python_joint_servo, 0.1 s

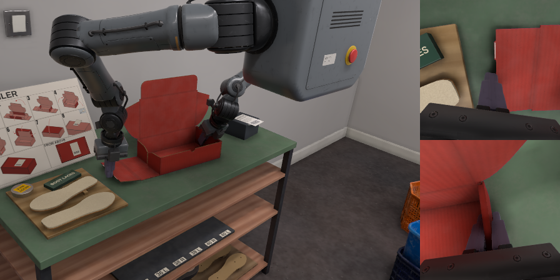R joints 66 30 -116 99 -35 -56 -33, 471 -139 31, 55 -5 -83, -8 -100 1, 13. L joints 78 43 -124 93 -40 -18 -60, 468 280 24, 18 -1 -98, -28 -96 -4, 0. Torso joints 460. Base. Camera -555 872 707, 63 -65 -42, -68 -73 9
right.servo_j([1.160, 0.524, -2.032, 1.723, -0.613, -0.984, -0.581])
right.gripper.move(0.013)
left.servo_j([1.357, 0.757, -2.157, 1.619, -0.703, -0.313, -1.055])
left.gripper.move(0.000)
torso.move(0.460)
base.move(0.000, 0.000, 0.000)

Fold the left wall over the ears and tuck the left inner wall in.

right.servo_j([1.146, 0.507, -2.040, 1.706, -0.605, -1.013, -0.575])
right.gripper.move(0.000)
left.servo_j([1.338, 0.861, -2.147, 1.743, -0.547, -0.423, -1.065])
